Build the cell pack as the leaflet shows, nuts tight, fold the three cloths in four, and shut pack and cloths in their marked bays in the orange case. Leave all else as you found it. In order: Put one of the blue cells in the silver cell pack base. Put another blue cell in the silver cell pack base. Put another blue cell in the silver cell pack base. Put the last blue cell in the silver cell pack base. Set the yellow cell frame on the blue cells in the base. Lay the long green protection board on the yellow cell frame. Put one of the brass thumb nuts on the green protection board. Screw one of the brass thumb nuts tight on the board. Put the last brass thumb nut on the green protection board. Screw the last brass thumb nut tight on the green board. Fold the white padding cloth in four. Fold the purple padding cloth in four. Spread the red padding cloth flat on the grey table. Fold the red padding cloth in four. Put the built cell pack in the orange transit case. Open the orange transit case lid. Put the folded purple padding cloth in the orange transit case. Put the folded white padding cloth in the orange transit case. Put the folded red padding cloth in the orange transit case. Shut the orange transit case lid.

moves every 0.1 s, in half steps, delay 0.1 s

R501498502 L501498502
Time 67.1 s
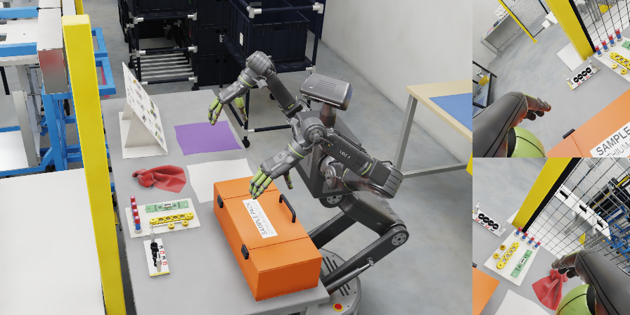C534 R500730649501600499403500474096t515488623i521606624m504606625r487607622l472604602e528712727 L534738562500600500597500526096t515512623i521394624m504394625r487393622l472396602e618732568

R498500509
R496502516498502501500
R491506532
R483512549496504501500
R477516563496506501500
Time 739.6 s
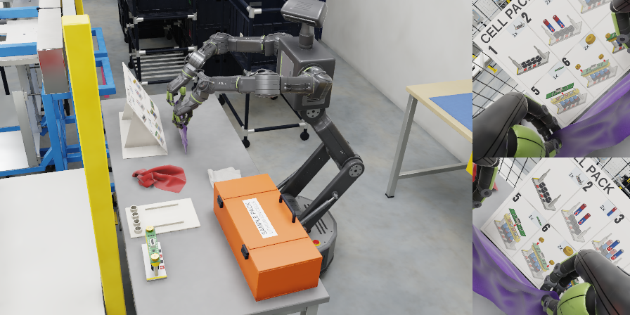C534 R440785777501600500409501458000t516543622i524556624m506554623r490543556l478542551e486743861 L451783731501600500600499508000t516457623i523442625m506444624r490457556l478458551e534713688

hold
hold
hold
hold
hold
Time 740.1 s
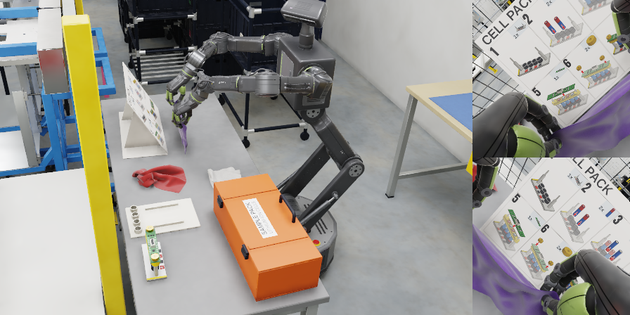C534 R439784778501600500409501458000t516543622i524556624m506554623r490543556l478542551e486742862 L451783731501600500600499508000t516457623i523442625m506444624r490457556l478458551e534713688

hold
hold
R506502500 L506502500499500502500
R509506503501500502500 L509506502
R514512506499502502500 L516512504501500504500
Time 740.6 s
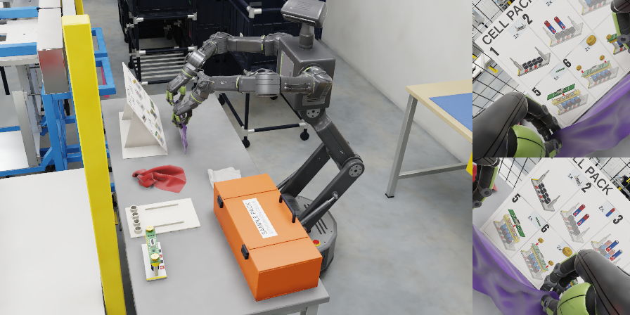C534 R440785777500600500409500458000t516543622i524556624m506554623r490543556l478542551e486743862 L451783731500600500600500508000t516457623i523442625m506444624r490457556l478458551e535713688

R519518507497500505500 L522518504501500504500
R523520508497500505500 L525520505499500504500
R526522509497500505500 L525522505500500506500
R528518508497500505500 L526520505500500506500
R530516510498500507500 L531516507498498507500
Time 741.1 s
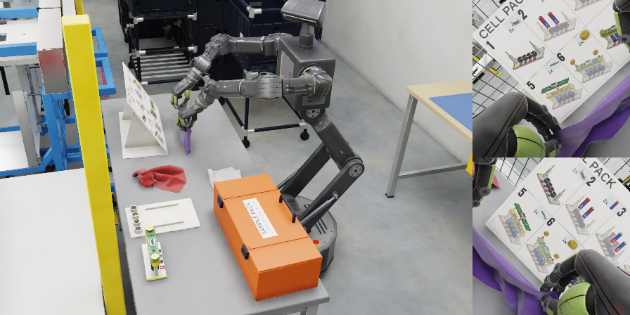C534 R444790779496600498409496458000t516543622i524556624m506554623r490543556l478542551e487746866 L456788732496600500600504508000t516457623i523442625m506444624r490457556l478458551e537715685

R532514509496500507500 L534512509498498509500e510504491
R533512511496500507500e506506521 L534510509498500509500
R535510510496500507500e507508517 L534508509498502509500
R534506509496500507500e508510519 L534508509500500508500
R534510509496500507500 L534510509500500508500
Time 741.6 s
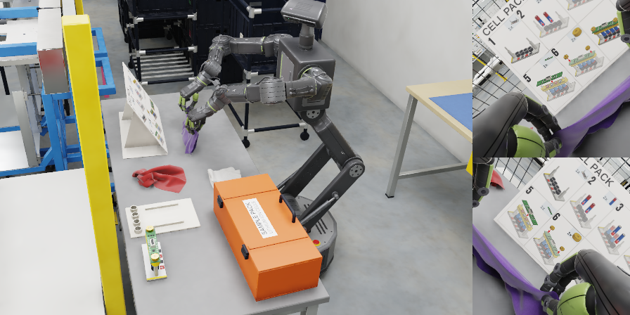C534 R452794781489599495410488459000t516543622i524556624m506554623r490543556l478542551e489750871 L464792734488599499599512508000t516457623i523442625m506444624r490457556l478458551e540718681

R534512509497500509500 L534514509498500509500
R532512509497500509500 L533514507498500509500
R530516510496500507500 L531516507498500509500
R530518508496500507500 L530518508498500509500
R528520508496500507500 L528520508498500509500
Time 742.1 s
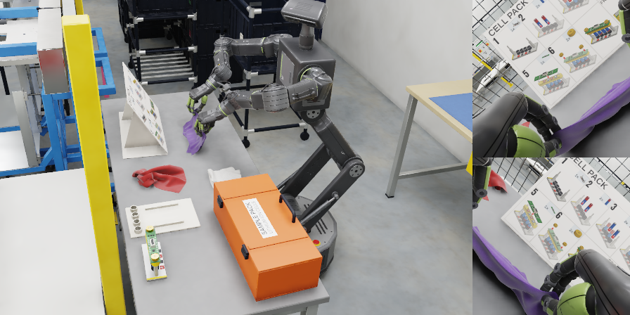C534 R461798784481598491411479459000t516543622i524556624m506554623r490543556l478542551e492754876 L473796736479598498597521508000t516457623i523442625m506444624r490457556l478458551e542723678

R528520508496500507500 L528520508498500509500e499522496
R528522508497500509500 L529522506500500508500e499522498
R525522507497500509500 L527524506500500508500
R525522507498500507500 L525524507498500509500
R525524507497500505500 L525524505498500507500
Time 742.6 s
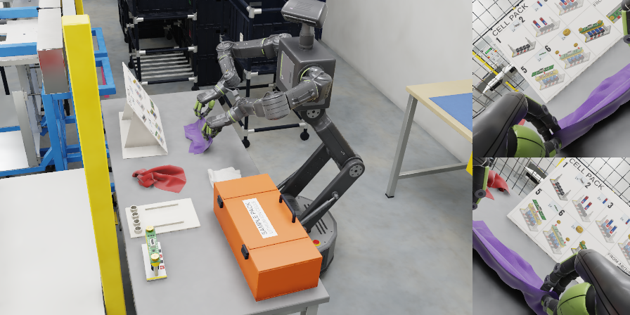C534 R467804785473595488413470460000t516543622i524556624m506554623r490543556l478542551e495760878 L479802738471596498595529508000t516457623i523442625m506444624r490457556l478458551e543730676

R523524508498500507500 L525524505500500506500
R521524506498500507500 L523524506500500506500
R518522505497500505500 L520522504498500507500
R516516504497500503500e506510505 L516516504500500506500e505534496
R511508503499500502500e502504501 L511508503e509530495
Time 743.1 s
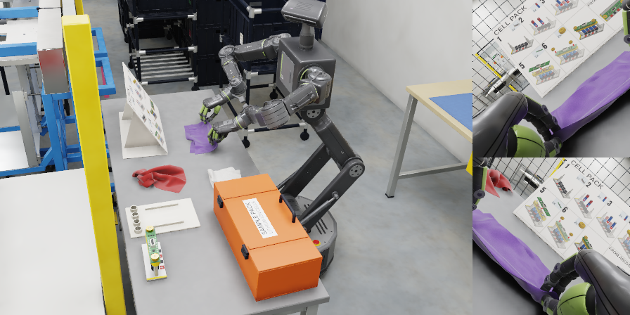C534 R473811787468594486415465461000t516543622i524556624m506554623r490543556l478542551e498767880 L485809739464593497593536507000t517457623i523442625m506444624r490457556l478458551e542739676

R505502503e501502502 Le508516498
R502500501 L502500499
hold
hold
R504496501 L504498501
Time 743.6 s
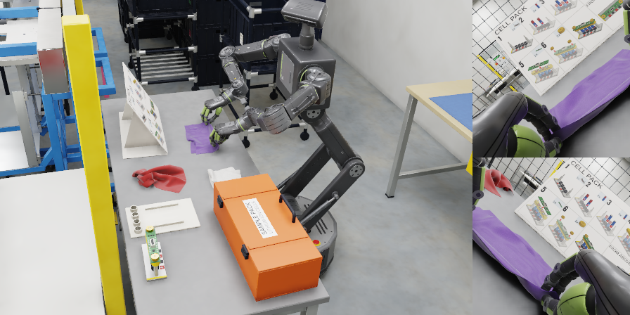C534 R474813787467593485415464461000t516543622i524556624m506554623r490543556l478542551e499767880 L486811739463593497593537508000t517457623i523442625m506444624r490457556l478458551e544743675

R507496502t500508497i499495498m500498499r500499502l500499501 L507496502t500491496i499506498m500504498r500501502l500501501
R507496502t499497501i500502500m500504501r500499504l500499502 L507496502t499503500i500500499m500498500r500501504l500501502
R507496502t499488502i500507501m501509502r500497507l501498507 L507496502t499512502i500495500m500493501r500504507l501502507
R507496502t499483502i500511501m501513502r500498507 L507496502t499517502i500491501m500488501r500502507
R507496502t499488502i500508501m501507501r500499505 L507496502t499512502i500493501m500492501r500501505
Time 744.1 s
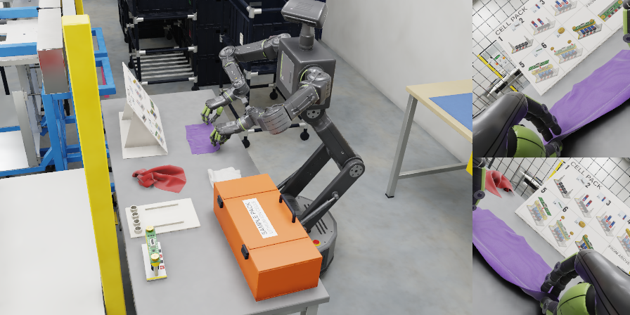C534 R475812788467593485415464461008t516537623i524560625m506560625r490541561l479540556e499767880 L487810740463593497593537508009t516464624i523439625m506440625r490460561l478460556e544743675

R507496502t500489500i500509500m500509500r500500502l500499502 L507496502t499511500i500491500m500491500r500499503l500501502
R507496502t500495500i500504500m500504500r500500502 L507496502t500504500i500496500m500496500r500500502l500500501
R507496502t500492500i500507500m500507500l500500501 L507496502t500507500i500493500m500493500l500500501
R507498502 L507496502t500505500
hold
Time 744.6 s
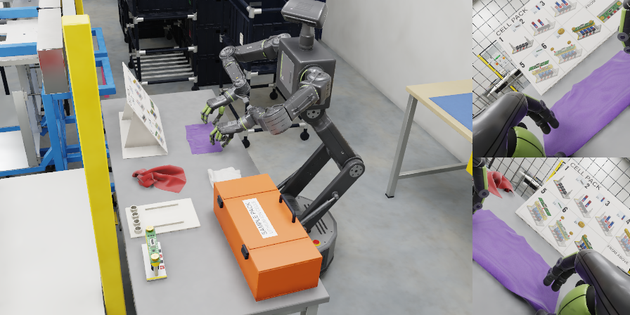C534 R477811788467593485415463461035t515522624i524572625m507572625r490540566l479539559e499768881 L489810740463593497593537508034t515478625i523428625m506428625r490460566l478461559e545743675

hold
hold
hold
R507490502i500501500m500501500 L503496503
R513482502501498498500t500498500i500502500m500503500 L507492502499500498500t500501500i500499500m500499500
R516476504504496493500i500502500 L511488503
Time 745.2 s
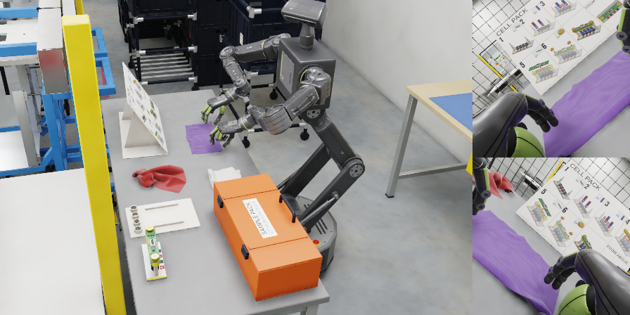C534 R478811788467593485415464461040t515519624i524574625m507574625r490540566l479539559e499768881 L489809740463593497593537508039t515480624i523426625m506426625r490460566l478461559e545743675

R517470501505490490500t500497500i500503500m500503500 L513482500499500496500t500502500i500498500m500498500
R510466497505484490500 L512476498500502494500i500499500m500499500
R500466494508478491500t500497500i500503500m500502500e490454507 L511470495502504491500i500499500m500499500e514464490
R495470489508474491500e490452509 L510466491501506489500
R490472486506472492500t500497500i500502500m500502500e493454512 L508460485498508488500i500499500m500499500
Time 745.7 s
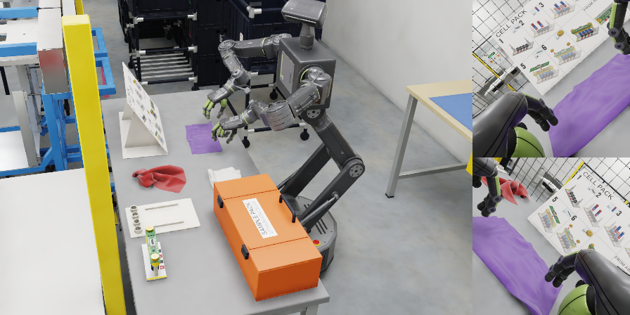C534 R480803787477596487419474447047t515516624i524578625m507578625r490540566l479539559e497760883 L492804739469595498595531506043t515482624i523424625m506424625r490460566l478461559e547738673

R487472485506472494500 L502456480498510488500
R486472488506472494500t500498500i500502500m500503500 L499456477501512489500
R486472488506472492500i500502500 L496456474501514489500
R487472485506472492500t500498500i500503500m500503500 L496454472499514490500
R487472485506472494500 L493454471499512490500
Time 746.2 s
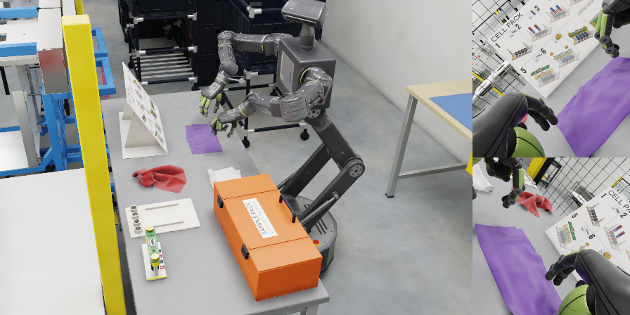C534 R476796783488599488435483426053t515513624i524581625m507581625r490540566l479539559e495748884 L492792733480598500598520495044t515482624i524424625m506423625r490460566l478461559e558726667

R487474485506472494500t500497500i500502500 L493456471499514490500t500501500
R489482485505472494500 L491460471500514492500
R490486482505470496500i500502500m499502500 L491464469500514494500e535490491
R492492480506470498500 L490468467500516494500e531496493
R493496477504470499500t501498500i500502500m500502500 L488472466498516494500e524492495
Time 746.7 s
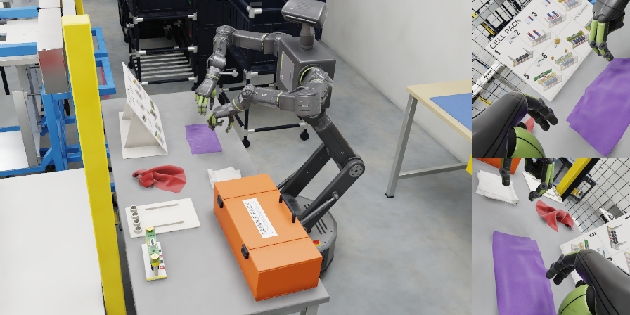C534 R473791778495600492458491410058t514510624i524584625m506584625r490540566l479539559e493740881 L490782725488599502598512482044t515483624i524424625m506423625r490460566l478461559e569719665

R493498477504470499500 L486478467498516494500e515500495
R492498480504470501500m500501500 L484482467499516496500e511510495
R492498480504470501500t500499500i500501500m500501500 L485484465499516496500e509512495
R494498479504470499500t500498500i500502500m500502500 L485484465497518497500e504504499
R494498479504470499500 L483484465498518499500
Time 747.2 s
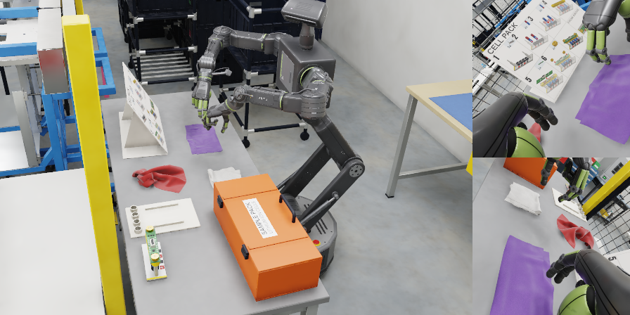C534 R471790772498600495485495401062t515508624i524585625m506585625r490540566l479539559e489739873 L486777715494600502594507466044t515483624i524424625m506423625r490460566l478461559e574720663

R494498479502470501500m500502500 L484486467498516499500
R494498479502470501500t500499500i500501500m500501500 L487486471499514496500
R494498479504472501500t500499500i500501500m500501500 L489488476499514496500
R494498481504474499500t500499500 L492490481498512499500
R495498485502478499500 L493492485498508501500
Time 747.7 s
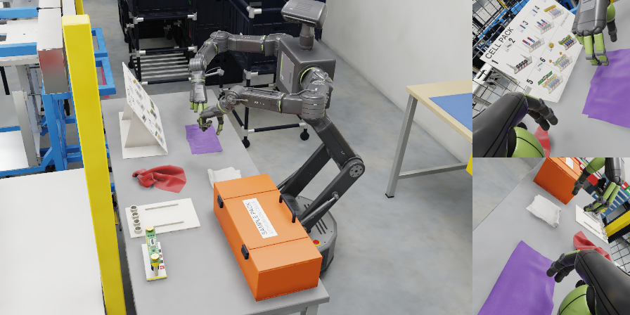C534 R469790765500600499513499401066t515506624i524587625m506587625r490540566l479539559e486741863 L482774707497600502588504453044t515483624i524424625m506423625r490460566l478461559e573721663

R497498490502484501500 L495494491500504500500
R499496496502490501500 L499496496499502498500
hold
R502498501
hold
hold
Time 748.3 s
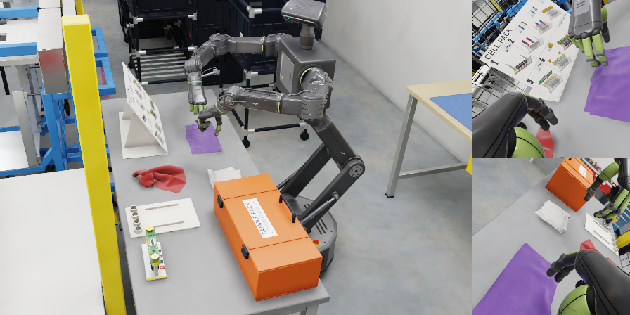C534 R468790763500600500524500403066t515506624i524587625m506588625r490540566l479539559e485742857 L481773705497600502587503450044t515483624i524424625m506423625r490460566l478461559e573721663

hold
hold
L501498504
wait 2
L501496504
hold
R501500502
R500506500
R503514497e501502496
R505526494e499506490
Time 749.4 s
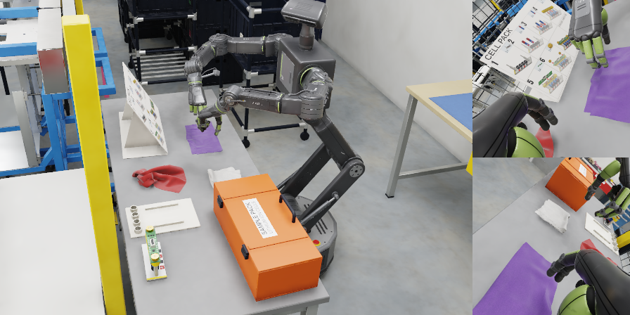C534 R468792763500600500524500403066t515506624i524587625m506588625r490540566l479539559e485743856 L481773705497600501587503450044t515483624i524424625m506423625r490460566l478461559e572721663

R505540490t500501500m500499500
R505554490502500499500i500499500
R504556493
R503556497501500502500
R502548501
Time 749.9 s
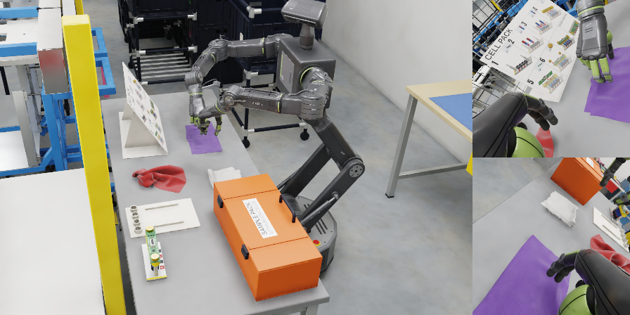C534 R469805760500600501524501403065t515507624i524587625m506587625r490540566l479539559e485748853 L481773705497600502587503450044t515483624i524424625m506423625r490460566l478461559e572721663

R501534502
R502520501
R502506501
hold
hold
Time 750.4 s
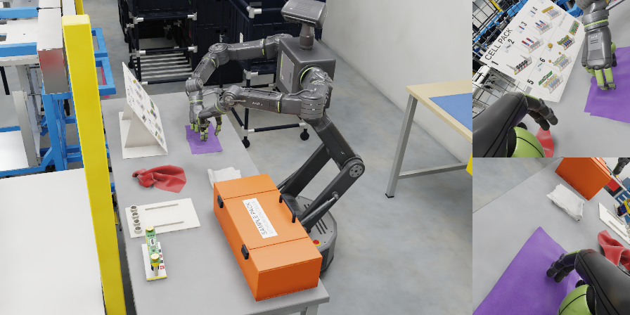C534 R469812760499600502524502403065t515507624i524587625m506587625r490540566l479539559e486753852 L481773705497600502587503450044t515483624i524424625m506423625r490460566l478461559e572721663

hold
hold
R501498504
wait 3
R501502502
R501508504
R503510503
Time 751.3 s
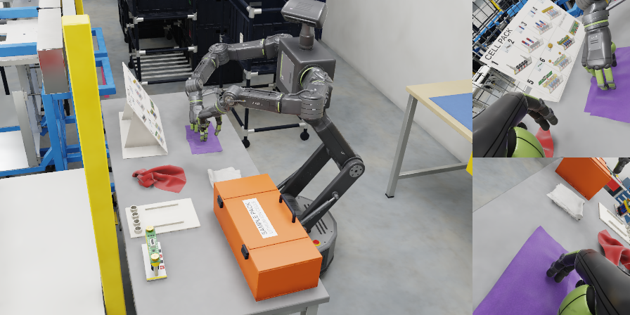C534 R469813760499600502524502403065t515507624i524587625m506587625r490540566l479539559e486753852 L481773705497600502587503450044t515483624i524424625m506423625r490460566l478461559e572721663

R501510502
R501506502
R501506504
R501508504 L501498502
hold
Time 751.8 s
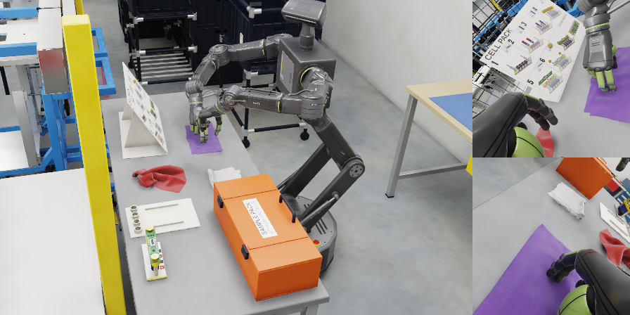C534 R469815760499600501524501403064t515507624i524586625m506586625r490540566l479539559e486754852 L481773705497600501587503450044t515483624i524424625m506423625r490460566l478461559e572721663

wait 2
Rm500501501
hold
Ri499501500
Rm499502501
hold
Ri500501500
hold
R501506504502500499500t500498500i500503500m500504501
R502508506498500499500m500505501
Rt499500500i500501500m500503501
R502508506t499501500i501499500
